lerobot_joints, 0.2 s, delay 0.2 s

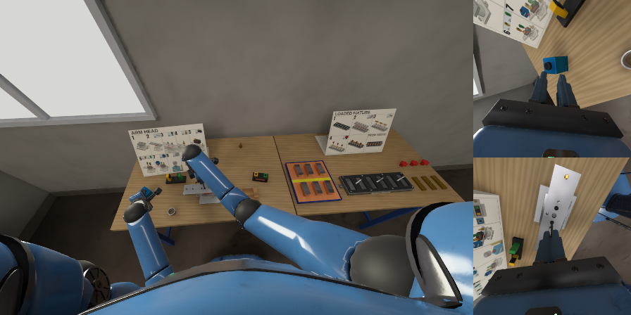R joints -40 36 67 0 -103 -77, 507 146 172, 0 0 -100, -89 -46 0, 4. L joints 30 -13 115 -1 -57 92, 450 431 143, 61 36 -71, -59 -38 -71, 22. Torso joints 831. Base. Camera 104 -5 889, 60 -4 -80, -7 -100 0
{"right_j1.pos": -40.2, "right_j2.pos": 35.6, "right_j3.pos": 67.3, "right_j4.pos": 0.2, "right_j5.pos": -102.8, "right_j6.pos": -76.9, "right_grip.pos": 5, "left_j1.pos": 30.0, "left_j2.pos": -13.4, "left_j3.pos": 115.0, "left_j4.pos": -0.6, "left_j5.pos": -56.6, "left_j6.pos": 92.4, "left_grip.pos": 24, "t1.pos": 830.8, "forward.pos": 0.0, "left.pos": 0.0, "turn_left.pos": 0.0}

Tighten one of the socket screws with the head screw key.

{"right_j1.pos": -40.3, "right_j2.pos": 35.8, "right_j3.pos": 66.8, "right_j4.pos": 0.0, "right_j5.pos": -102.8, "right_j6.pos": -128.7, "right_grip.pos": 0, "left_j1.pos": 30.0, "left_j2.pos": -13.4, "left_j3.pos": 115.0, "left_j4.pos": -0.6, "left_j5.pos": -56.6, "left_j6.pos": 92.4, "left_grip.pos": 24, "t1.pos": 830.8, "forward.pos": 0.0, "left.pos": 0.0, "turn_left.pos": 0.0}
